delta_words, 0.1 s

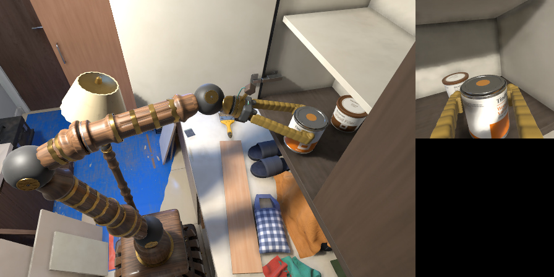R 316 608 599, 96 26 -6, -6 0 -100, 104. Camera 1325, 1 75 66, 100 -1 0

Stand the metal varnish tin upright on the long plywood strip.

R left 41 up 5 near 20 cw 2 close 19
